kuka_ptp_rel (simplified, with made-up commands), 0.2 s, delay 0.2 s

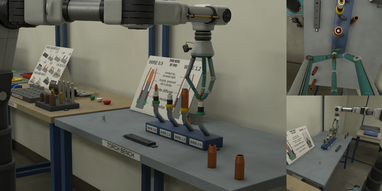R joints 89 70 -90 70 -90 89 -148, 540 -532 193, 0 0 -100, 84 -54 0, 6, tips 0 -9 199, 8 5 199, -8 4 199. Torso joints 432. Base. Camera -818 -1569 482, 70 69 -17, 70 -71 1

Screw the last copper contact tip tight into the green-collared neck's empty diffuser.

PTP_REL {A1 0.52, A2 0.18, A3 -0.75, A4 0.57, A5 -0.12, A6 -0.47, A7 25.82}
GRIP(11.5)
